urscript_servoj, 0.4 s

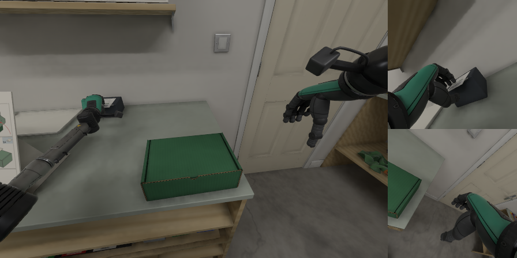R joints 70 64 -28 125 67 -101 44, 472 -260 1057, 0 -1 -100, 100 -1 0, 83, tips 15 -2 125, 21 95 125, 4 96 125, -12 96 122, -27 97 106. L joints 70 31 -41 42 -37 -22 86, 831 453 938, 72 31 -62, -58 -22 -78, 29, tips 15 -25 124, 21 -69 125, 4 -69 125, -12 -69 122, -28 -71 110. Torso joints 197. Base. Head 0 24. Camera 175 0 1261, 82 0 -57, 0 -100 0
servoj([1.2147, 1.1178, -0.4902, 2.1864, 1.1736, -1.7682, 0.7759]) # right
rq_move(35) # right
set_thumb([0.015, -0.002, 0.125]) # right
set_index([0.021, 0.095, 0.125]) # right
set_middle([0.004, 0.096, 0.125]) # right
set_ring([-0.012, 0.096, 0.122]) # right
set_little([-0.027, 0.097, 0.106]) # right
servoj([1.2187, 0.5485, -0.7119, 0.7346, -0.6429, -0.3785, 1.4990]) # left
rq_move(178) # left
set_thumb([0.015, -0.025, 0.124]) # left
set_index([0.021, -0.069, 0.125]) # left
set_middle([0.004, -0.069, 0.125]) # left
set_ring([-0.012, -0.069, 0.122]) # left
set_little([-0.028, -0.071, 0.110]) # left
set_torso([0.197])
set_base([0.000, 0.000, 0.0000])
set_head([0.0009, 0.4221])

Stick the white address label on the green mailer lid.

rq_move(36) # right
set_index([0.021, 0.096, 0.125]) # right
servoj([1.2303, 0.5394, -0.7103, 0.7072, -0.6599, -0.3564, 1.5094]) # left
rq_move(182) # left
set_thumb([0.015, -0.027, 0.124]) # left
set_index([0.021, -0.066, 0.125]) # left
set_middle([0.004, -0.067, 0.125]) # left
set_ring([-0.012, -0.067, 0.122]) # left
set_little([-0.028, -0.068, 0.110]) # left
set_base([0.000, 0.000, -0.0002])
